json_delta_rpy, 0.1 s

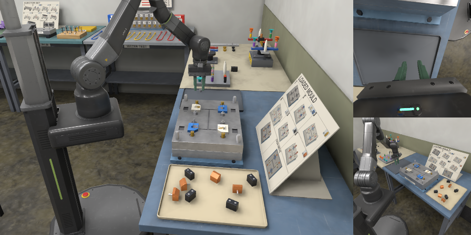R 585 82 89, -1 0 -100, -97 24 1, 28. Base. Camera 104 -1207 687, 23 84 -49, 96 -28 -2

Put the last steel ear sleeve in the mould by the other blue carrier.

{"arm": {"position": {"x": 10.0, "y": 20.8, "z": -8.7}}}
